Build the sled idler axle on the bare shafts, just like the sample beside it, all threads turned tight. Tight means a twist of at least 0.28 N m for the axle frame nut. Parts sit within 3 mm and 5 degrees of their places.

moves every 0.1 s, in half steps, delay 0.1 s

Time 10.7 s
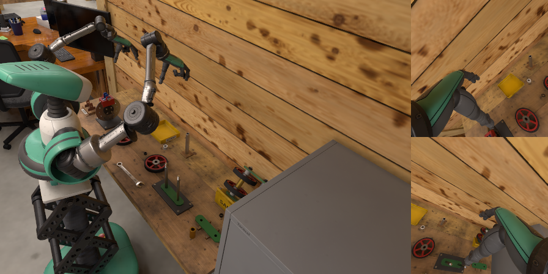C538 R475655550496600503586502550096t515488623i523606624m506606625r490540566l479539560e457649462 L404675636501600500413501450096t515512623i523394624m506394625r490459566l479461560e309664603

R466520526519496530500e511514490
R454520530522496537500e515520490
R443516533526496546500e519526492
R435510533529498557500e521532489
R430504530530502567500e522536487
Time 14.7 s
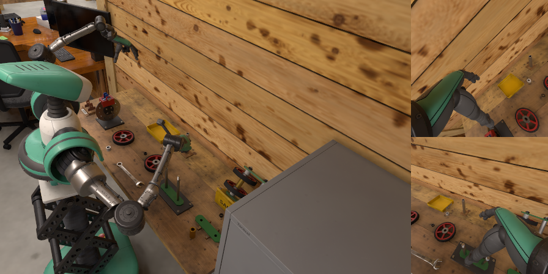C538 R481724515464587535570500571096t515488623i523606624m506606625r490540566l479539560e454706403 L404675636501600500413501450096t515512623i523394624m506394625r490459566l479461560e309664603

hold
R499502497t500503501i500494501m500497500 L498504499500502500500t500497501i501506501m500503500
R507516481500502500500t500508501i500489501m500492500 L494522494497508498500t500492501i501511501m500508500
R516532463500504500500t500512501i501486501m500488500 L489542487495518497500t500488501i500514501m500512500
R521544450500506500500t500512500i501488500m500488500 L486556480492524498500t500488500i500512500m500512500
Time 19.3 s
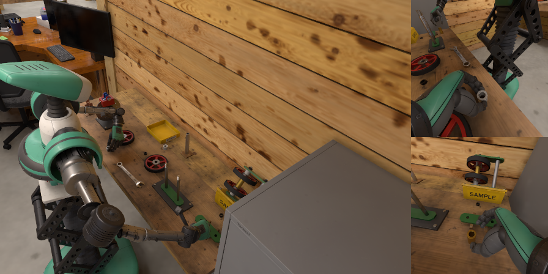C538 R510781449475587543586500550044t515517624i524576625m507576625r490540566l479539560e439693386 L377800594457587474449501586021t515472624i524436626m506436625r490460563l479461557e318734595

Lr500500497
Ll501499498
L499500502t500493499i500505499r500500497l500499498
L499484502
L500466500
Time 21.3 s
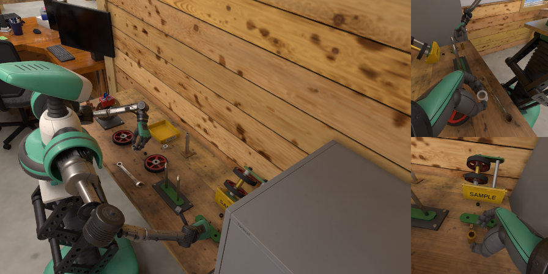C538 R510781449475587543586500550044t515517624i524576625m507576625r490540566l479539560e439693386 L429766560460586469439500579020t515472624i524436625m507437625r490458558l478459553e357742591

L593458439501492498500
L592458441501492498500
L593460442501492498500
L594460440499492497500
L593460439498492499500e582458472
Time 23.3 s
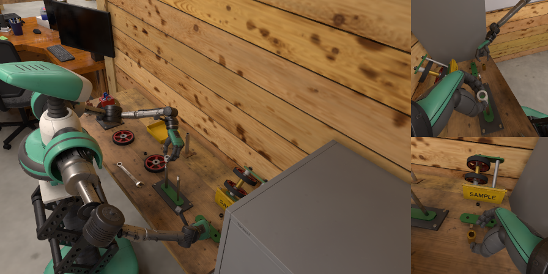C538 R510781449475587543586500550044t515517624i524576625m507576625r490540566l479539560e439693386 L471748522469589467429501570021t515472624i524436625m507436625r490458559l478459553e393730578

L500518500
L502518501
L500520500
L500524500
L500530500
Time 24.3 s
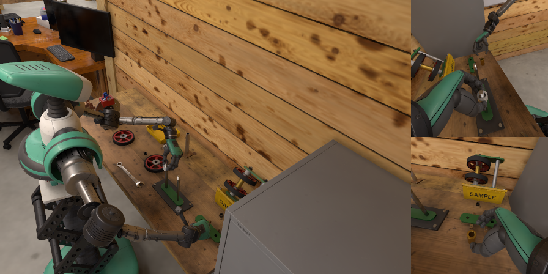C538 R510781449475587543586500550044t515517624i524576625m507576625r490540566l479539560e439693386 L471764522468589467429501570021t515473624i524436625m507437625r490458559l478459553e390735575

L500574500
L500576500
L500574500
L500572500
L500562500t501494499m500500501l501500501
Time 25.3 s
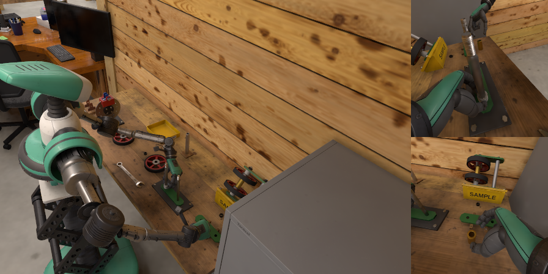C538 R510781449475587543586500550044t515517624i524576625m507576625r490540566l479539560e439693386 L471795521469589466429502571021t515473624i524436625m507437625r490458559l479459554e389741568

hold
Ll500501500
Lt500496499m500501500
L500498500t500498500i500501500m500501500l501500500
Lt500501500i500499500m500499500l500499500
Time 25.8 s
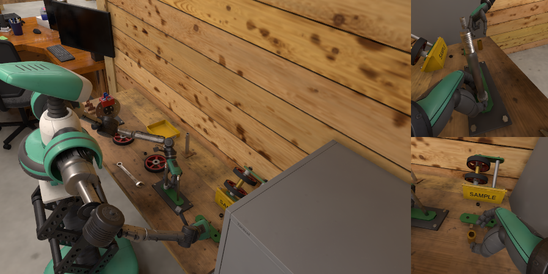C538 R510781449475587543586500550044t515517624i524576625m507576625r490540566l479539560e439693386 L471795521469589466429502571021t516473624i524436625m507437625r490458560l479460554e389741568

Lt500501500i500498500m500498500
Lt500502500i500498500m500497500
Lt500502500i500497500m500497500
L502496501t500505500i500494500m500493500l500501501
L509480508t500508500i500490500m500490500r500501503l501501503
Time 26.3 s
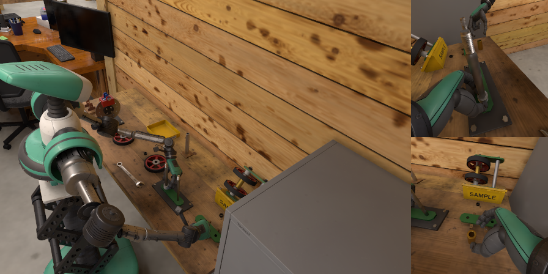C538 R510781449475587543586500550044t515517624i524576625m507576625r490540566l479539560e439693386 L471795521469589466429502571027t515476625i524433625m507434625r490458560l478459554e389741568

L516464517t500501500i500498500m500497500r500502503l501502503
L521452524t500503500i500496500m500495500r500502503l501501503
L515450530500494500500t500507500i500492500m500492500r500500502l500500502
L483468551499478502500t500514500i500486500m500486500r500500502l500500502e455508552
L448490574499458502500t500517500i500483500m500484500
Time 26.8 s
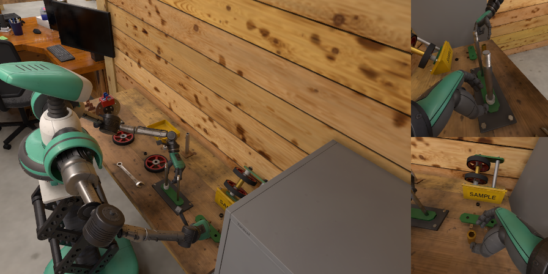C538 R510781449475587543586500550044t515517624i524576625m507576625r490540566l479539560e439693386 L474784529471589464424502565052t515486625i524419626m507419625r490460565l479461559e388738574

L423502589499448502500t500518500i500483500m500483500r500500501
L416502592496444502500t500518499i500485500m500482500
L418504593496442502500t500514498i499490499m499485499
L422504591498442503500i500492498
L420504590498442503500i500495499m500496500
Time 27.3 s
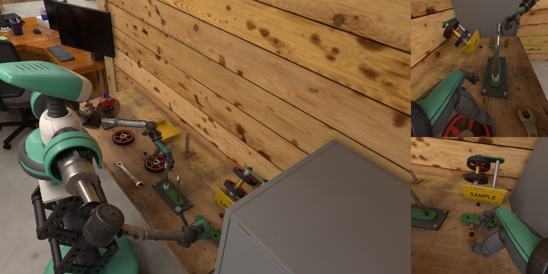C538 R510781449475587543586500550044t515517624i524576625m507576625r490540566l479539560e439693386 L454785554492588453402501519096t515511623i523397625m506395625r490460566l479461559e351744591

L420504590497442501500
L420506590497442501500t500501500
L422506591497442501500
L422504591497442501500e395456500
L423504589497444501500e403456491
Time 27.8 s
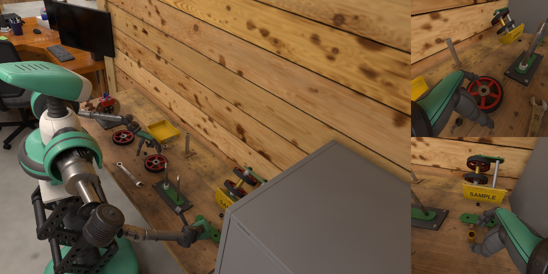C538 R510781449475587543586500550044t515517624i524576625m507576625r490540566l479539560e439693386 L436786577516587453405501470096t515513623i524394624m507393625r490460566l479461559e318735595

L425506590497450501500e415458486
L426506591497456501500
L425508593499474502500
L423508596499490502500
L423506596
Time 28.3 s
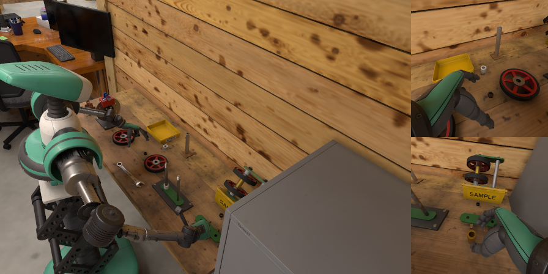C538 R510781449475587543586500550044t515517624i524576625m507576625r490540566l479539560e439693386 L414787604531586460422500438096t515512623i524394624m507393625r490460566l479461559e300718595

L430506593e482428517
L434504591e478486487
L435502585500500500500e475524468
L446502566e481530470
L462502547e491524480
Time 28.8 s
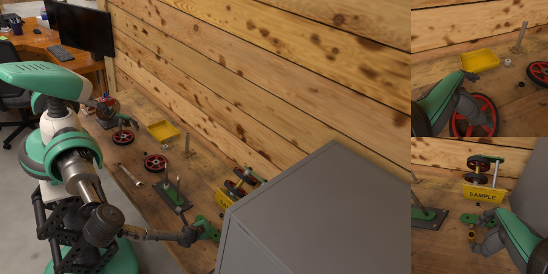C538 R510781449475587543586500550044t515517624i524576625m507576625r490540566l479539560e439693386 L396788627531586460422500437096t515512623i524394624m507393625r490460566l479461560e295713593

L481500524e498512492
L494500506500500500500e499504497
L500500500e500498500
hold
hold
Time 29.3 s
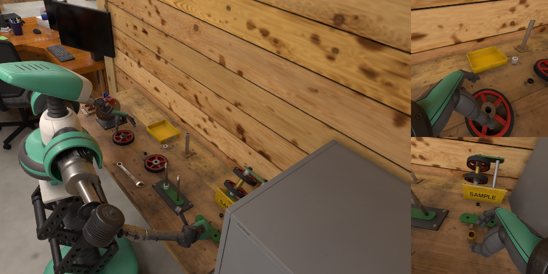C538 R510781449475587543586500550044t515517624i524576625m507576625r490540566l479539560e439693386 L393788630531586461422500437096t515512623i524394624m507393625r490460566l479461560e295714592

L503524495500498500500
L505544491502496501500
L504544493502496501500
L502536497500496500500t500497501i500505501m500503500
L501530498t500495501i500508501m500506500
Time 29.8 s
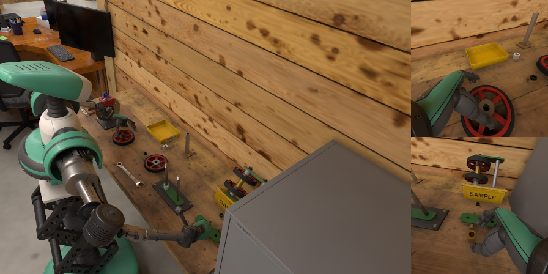C538 R510781449475587543586500550044t515517624i524576625m507576625r490540566l479539560e439693386 L394796628532587462423500436096t515512623i524394624m507393625r490460566l479461560e297718592

L498526499i500507501m500505500e507512500
L500516500t500495501i500505500m500505500
L500506500t500494500i500505500m500505500
Lt500498500m499505500
Lt499500500i500501500m499505500
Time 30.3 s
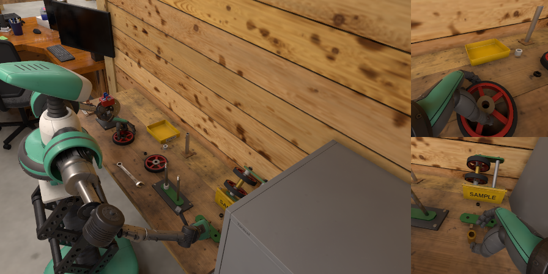C538 R510781449475587543586500550044t515517624i524576625m507576625r490540566l479539560e439693386 L394800628533587462424500435087t516506624i524405625m507401625r490460566l479461560e298720592

Li500499500m499505500
Lm500505500
Lm500506500
Lm500505500
Lt500498500i500501500m500501500
L500502500500500500500t500479502i499510501m499509500r500500499l500500499
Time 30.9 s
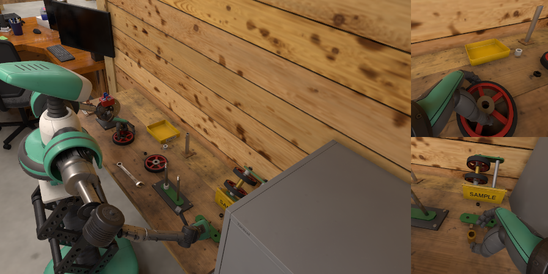C538 R510781449475587543586500550044t515517624i524576625m507576625r490540566l479539560e439693386 L394800628532587462424500435086t515507624i524404625m507406625r490460566l479461560e298720592

Lt501459500i499520501m499518498r500500497l500500497
Lt502445494i498526500m499526496l501500497
Lr500500497e499516490
L500500500t502446493i498527499m499527496r500500497l501499497e497534475
Le497546466
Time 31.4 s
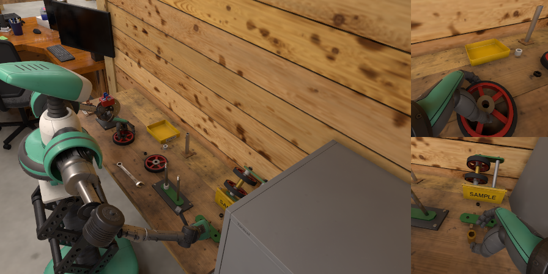C538 R510781449475587543586500550044t515517624i524576625m507576625r490540566l479539560e439693386 L394800628532587462424500435080t515503625i523407626m506408625r491460562l479461556e297723590

L500500500500500500500r500500497l500500498e501546463
L500490500r500500497l500500498e499528474
L500472500e493502489
L500456500
L502452497r499499498l500499499
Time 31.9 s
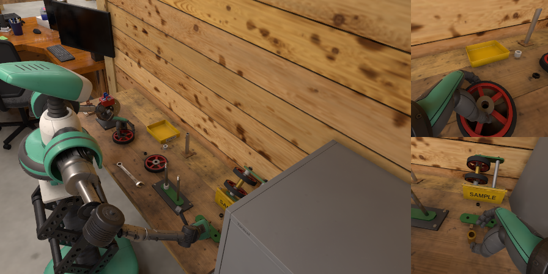C538 R510781449475587543586500550044t515517624i524576625m507576625r490540566l479539560e439693386 L394796628532587462424500435080t513503625i523407626m506408625r491460558l479460553e296727584

L512446484500504500500
L530442466500512500500
L546442446499520502500t506447492m500527495r500498499l500499499
L561444429499526502500
L568444422500530500500e529474545
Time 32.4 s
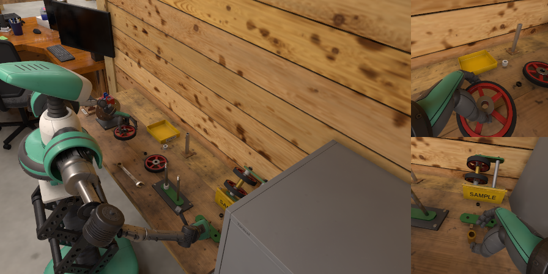C538 R510781449475587543586500550044t515517624i524576625m507576625r490540566l479539560e439693386 L404781617527587459416500446080t514503625i523407626m506408625r490458556l478459551e296722589

L570446419498530499500e536468552
L572446420497530501500e549470555
L572446420499530502500
L569444420500530500500
L571446421500530500500
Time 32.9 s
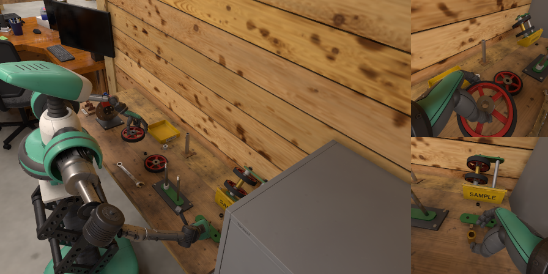C538 R510781449475587543586500550044t515517624i524576625m507576625r490540566l479539560e439693386 L423767595514587452404500472080t515502625i523407626m506408625r490457556l478458551e310716602

L574446421500532500500
L575446419498532499500
L576448417498530499500
L576450417501530498500
L576450417501530498500
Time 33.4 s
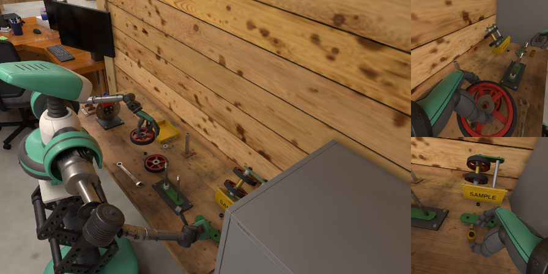C538 R510781449475587543586500550044t515517624i524576625m507576625r490540566l479539560e439693386 L443754572499587450400500501080t515502625i523407626m506408625r490457556l478458551e336730603

L577452415500530500500
L578458414500530500500
L578464414500530500500
L579472412498530499500
L582480411499530497500
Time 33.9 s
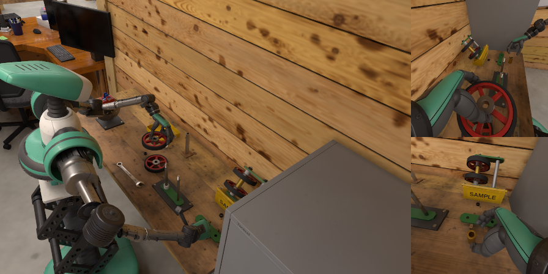C538 R510781449475587543586500550044t515517624i524576625m507576625r490540566l479539560e439693386 L465744546483586452405499532080t515502625i523407626m506408625r490457556l478458551e370732595

L579494412501530498500
L576508417501528498500
L563514431500520500500e575474449
L547512449500510500500e549476464
L529506471e527486479
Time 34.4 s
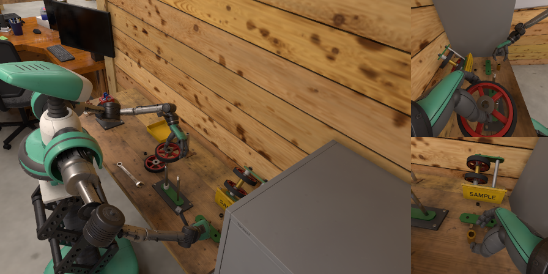C538 R510782449475587543586500550044t515517624i524576625m507576625r490540566l479539560e439693386 L481746528474587457413499550080t515502625i523407626m506408625r490457556l478458551e394726581

L511500490
hold
hold
hold
hold
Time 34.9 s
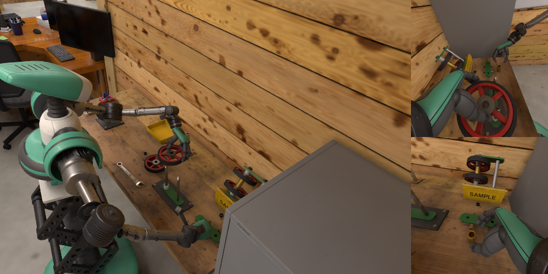C538 R510781449475587543586500550044t515517624i524576625m507576625r490540566l479539560e439693386 L482747527475587457413499550080t515502625i523407626m506408625r490457556l478458551e395725580

L489500484t503447493
L476502469499500497500
L471502464
L473502467
L485508479
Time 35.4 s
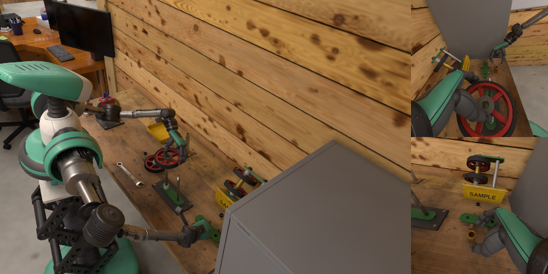C538 R510781449475587543586500550044t515517624i524576625m507576625r490540566l479539560e439693386 L476748519476587457413501549080t514503625i523407626m506408625r490457556l478458551e391729580

L495514492
L500516500
L500516500
L500520500
L500526500
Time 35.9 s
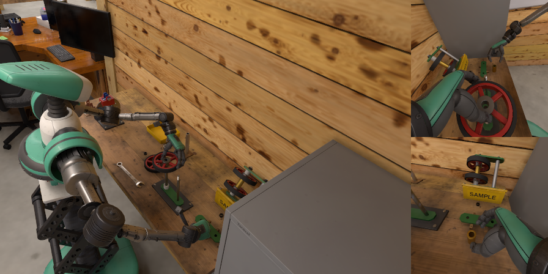C538 R510781449475587543586500550044t515517624i524576625m507576625r490540566l479539560e439693386 L476752519476587457413501549080t514503625i523407626m506408625r490457556l478458551e390731580

L500530500
L500534500
L500540500
L500548500
L500560500
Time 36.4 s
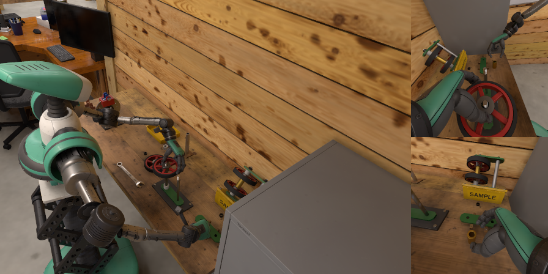C538 R510781449475587543586500550044t515517624i524576625m507576625r490540566l479539560e439693386 L476763519476587457413501549080t514503625i523407626m506408625r490457556l478458551e388735578

L500570500
L500578500
L502574501
L502564501
L500550500
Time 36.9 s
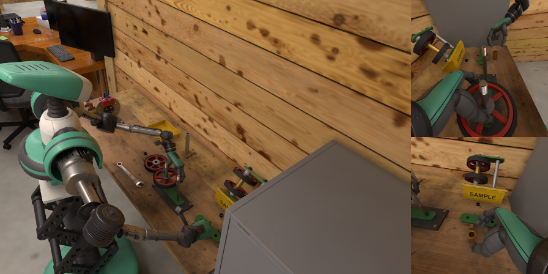C538 R510781449475587543586500550044t515517624i524576625m507576625r490540566l479539560e439693386 L476784519476587457413500550080t514503625i523407626m506408625r490457556l478458551e386740573

L502536501
L502524501
L502512501
hold
hold
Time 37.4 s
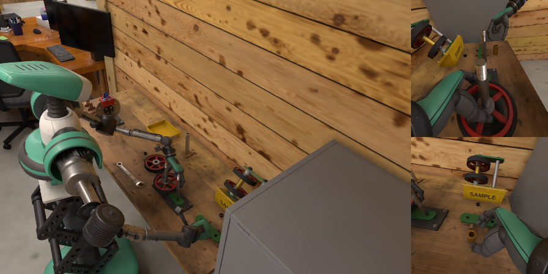C538 R510781449475587543586500550044t515517624i524576625m507576625r490540566l479539560e439693386 L476789519476587457413501550080t515503625i523408626m506408625r490457556l478458551e386741571

R497518512 L501498498t503459498i498520500m501520498
R497536524 Lt501486502i499507501m500507500
R497540521 Lt500501500i500499500m500499500
R497534512t500503500i500497500m500497500 Lt500501500
R497530505t500508500i500492500m500491500 Lt500500501i500498500m500498500
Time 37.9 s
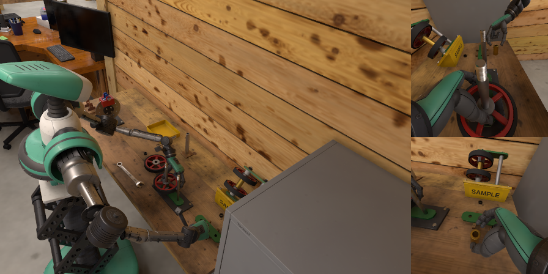C538 R509789453475587543586500550044t515517624i524576625m507576625r490540566l479539560e441699388 L476789519476587457413501549084t515507624i523406626m506407625r490457556l478458551e386741571

R499526502t500512500i500488500m500488500 L499494502t500501500i500497500m500497500
R500514500t500511500i500488500m500488500 L501478503t500503499i500493500m500493500r500501501l500501501e502490513
R500504500t500509500i500494500m500494500 L503462507t501504499i500493500m500488500r500503503l500501504
Rt500499500i500499500m500499500 L510454518i500492499r500502506l500501503
Rt500506498i499497499m499497498r500500499 L515460533l501501505
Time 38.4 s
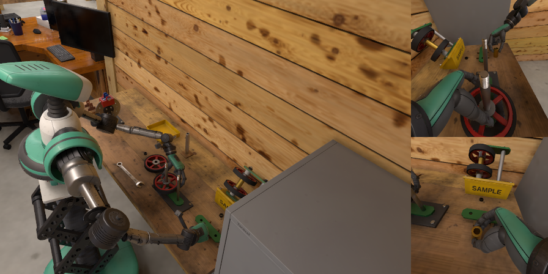C538 R509792453475587543586500550023t515527625i524565626m507565626r490540566l479539560e442701389 L478782520476587457413501549096t515511623i523397625m506395625r490460559l478460554e387738574

Rt501512496i499493498m499494497r500500497l501500498 L515470544r500500503l501501504
Rt501518494i499491497m499492496l501500497 L508480556500496500500r500500502l501501504
Rt501516495m500493497r500500497 L486496573500480500500r500500502
Rt502516496i498490497m500492498r500500497l501500497 L463508588500460500500r500500502
Rr500500497 L445520595497446501500r500500502l500500501
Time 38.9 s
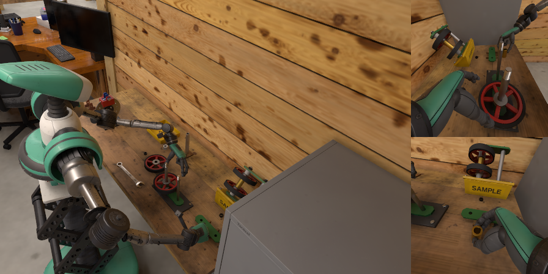C538 R509792453475587543586500550020t515529624i524564625m506563625r490540562l480539556e442701389 L475779540485587453405501531096t515512623i523395624m506394625r490460564l479461559e380739583

Rr500500497l500500498 L438522596497442501500r500500502
Rt502516495r500500497l500500498 L436524595499442502500
L437522593499442502500
Rr500501497l500501498 L439522589500444500500
L445520584500450500500
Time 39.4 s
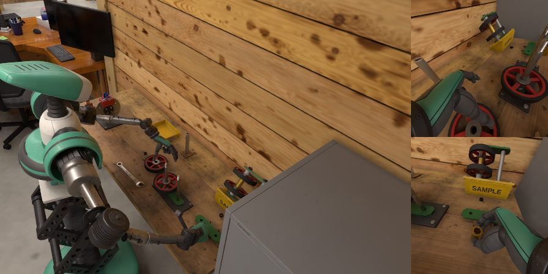C538 R509792453475587543586500550020t515529624i524564625m506562625r491540558l479539553e442701389 L461785564509587451402501482096t515512623i523395624m506394625r490460566l479461560e348742593

L458516566499462502500
Rr499501499l500501499 L469512547499476502500
L486506524500488500500
L496502507
Rr500502499l500501499
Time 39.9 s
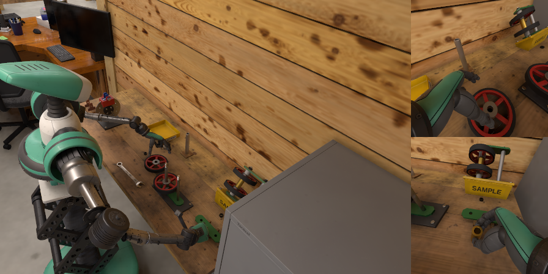C538 R509792453475587543586500550019t515529624i524564625m506562625r490542556l478541551e442701389 L454787575519586454407500462096t515512623i523395624m506394625r490460566l479461560e338741594

hold
R500498500 L500500500
R500482500
R500464500
R501454503
R500450507500498500500
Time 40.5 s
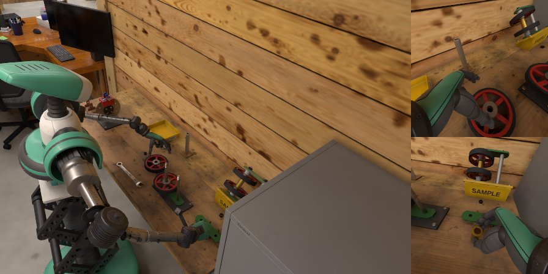C538 R509786453475587543586500550020t515529624i524564625m506562625r490543556l478541551e441697388 L455787575519586454407500462096t515512623i523395624m506394625r490460566l479461560e338741595

R498446531500488500500
R495440558502476501500
R493440585502462501500
R494440604500452500500
R494442611500448500500
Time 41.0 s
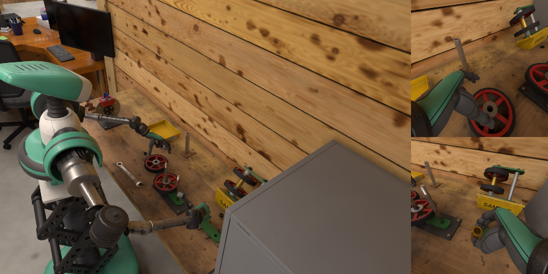C538 R507771470464587535570500571019t515529624i524564625m506562625r490543556l478541551e444700391 L454787575519587454407500462096t515512623i523395624m506394625r490460566l479461560e338741594

R491442611500448500500e554550565
R488442612500448500500e559540580
R484440612500448500500e561532593
R478442610502448501500e557524602
R471442606502448501500e553512606
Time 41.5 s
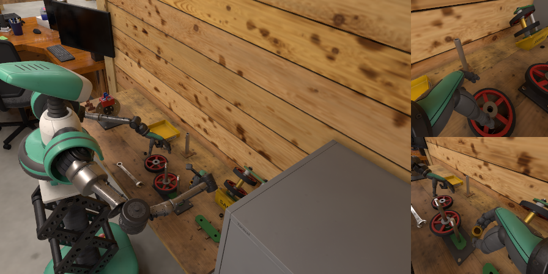C538 R503754502451586512524500597019t515529624i524564625m506562625r490543556l478541551e459711413 L455787575519587454407500462096t515512623i523395624m506394625r490460566l479461560e338741594

R458440601501446498500
R443442594501448498500
R426448577500450500500
R417456557500454500500
R426466537500468500500
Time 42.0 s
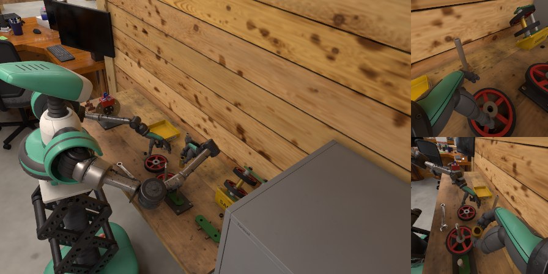C538 R485741522451587490479500598019t515529624i524564625m506562625r490543556l478541551e467710436 L454787575519586454407500462096t515512623i523395624m506394625r490460566l479461560e338741595

R445476525500482500500
R471486513502492501500
hold
hold
R501500498
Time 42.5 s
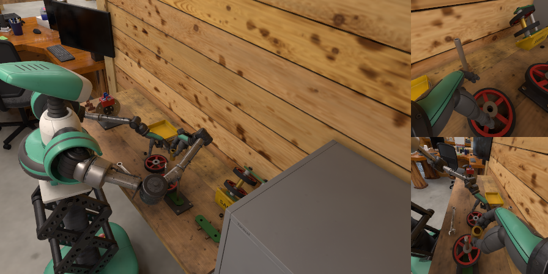C538 R480738524452587487473500596019t515529624i524564625m506562625r490543556l478541551e468710438 L455787575519586454407500462096t515512623i523395624m506394625r490460566l479461560e338741595

R497500498500500500500
R481504496502500497500e498498480
R467510492504500493500
R460512490504500493500
R461512491504500493500
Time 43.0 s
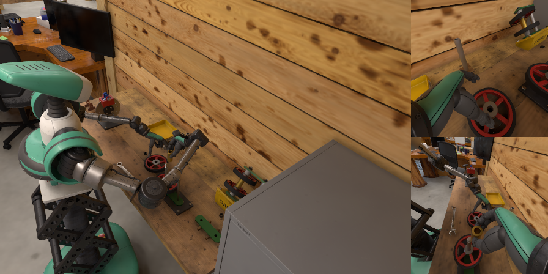C538 R473741523456589489473498596019t515529624i524564625m506562625r490543556l478541551e467711433 L454787575519586454407500462096t515512623i523395624m506394625r490460566l479461560e338741595

R475514494
R492516498
R500516500
R500516500
R500518500
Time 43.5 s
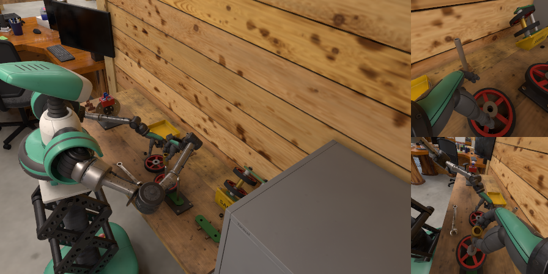C538 R471745522457590490473498596019t515529624i524564625m506562625r490543556l478541551e465713430 L455787575519586454407500462096t515512623i523395624m506394625r490460566l479461560e338741595

R500522500
R500526500
R500530500
R498534499
R498536499
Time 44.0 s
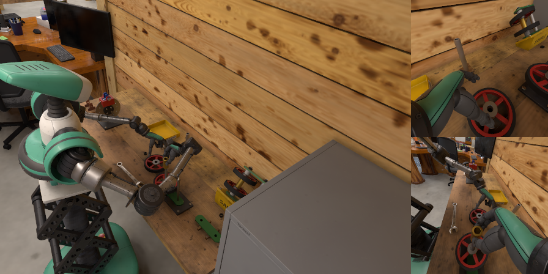C538 R471752522457590490473498596019t515529624i524564625m506562625r490543556l478541551e464716430 L455787575519586454407500462096t515512623i523395624m506394625r490460566l479461560e338741595

R498548499
R499560502e493514503
R497568501
R497568501
R496558500
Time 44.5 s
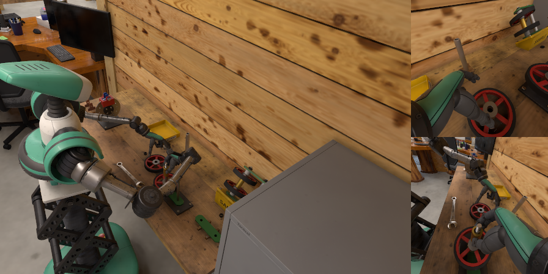C538 R471768522457590490473498596019t514528624i524563625m506562625r490543556l478541551e462720431 L455787575519587454407500462096t515512623i523395624m506394625r490460566l479461560e338741594

R496544500
R496532500
R497522501
R498512499
hold
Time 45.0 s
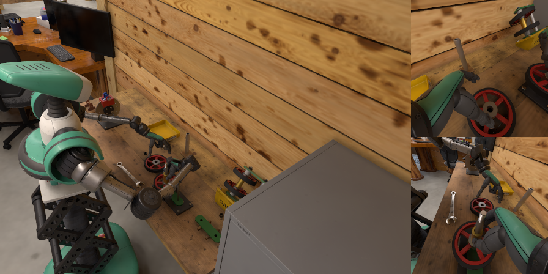C538 R471776522457590490473498596019t515528624i524563625m506562625r490543556l478541551e461723433 L454787575519586454407500462096t515512623i523395624m506394625r490460566l479461560e338741594

hold
hold
R496502500t501508499i499495499m500497499 L503516495
Rt499500500i500499500m500499500 L506532487500498500500
Rt500499500i500501500m500501500 L505538484500496500500
R497502498t500499500i500502500m500502500 L503534488500496500500
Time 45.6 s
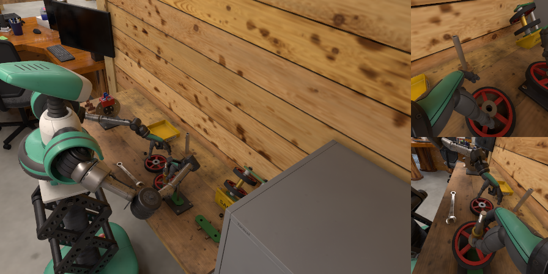C538 R471776522457590490473498596021t514526624i524563626m506562625r490543556l478541551e461723433 L455792573519586454408500462096t515512623i523395624m506394625r490460566l479461560e339743592

R498500499t501499500i500503500m500503500 L502528492
R500496500t501498500i500503500m500503500 L502524497500498500500t500498501i500507501m500503500
R510482503t501492500i500509500m500511500r500499504l500500502 L500522500t500496501i500509501m500505500
R522466506t500491500i500510500m500512500l500499503 L498520499i500508501
R530458509t500494500m500509500r500498507l501498506 L500512500t499494501i500506500m500505500
